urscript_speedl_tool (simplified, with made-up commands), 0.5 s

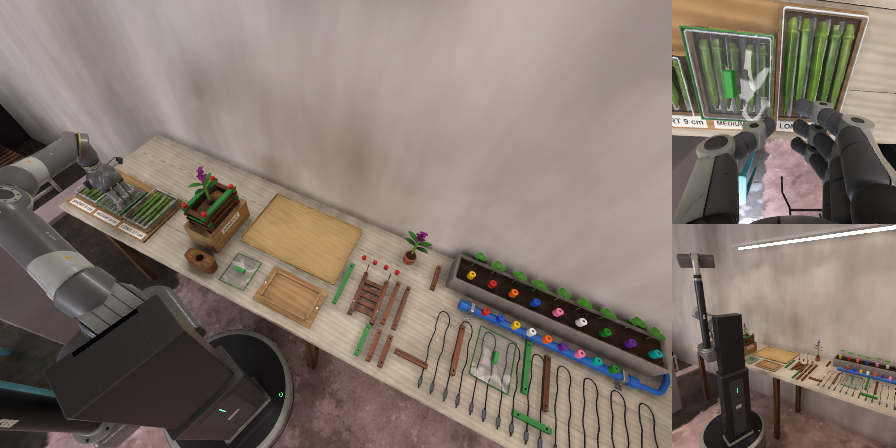R -828 1014 814, 4 100 -2, 91 -4 -41, 23, tips 0 -24 176, 30 22 178, 0 22 178, -30 22 178. Base. Camera 1139, 5 81 58, 100 -6 0

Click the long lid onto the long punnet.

speedl(in_tool([0.000, 0.000, 0.000, 0.00, 0.00, 0.00]), a=5)
rq_move(217)
set_thumb([0.000, 0.000, 0.000])
set_index([0.000, 0.000, 0.000])
set_middle([0.000, 0.000, 0.000])
set_ring([0.000, 0.000, 0.000])
set_base([-0.261, -0.002, 0.036])
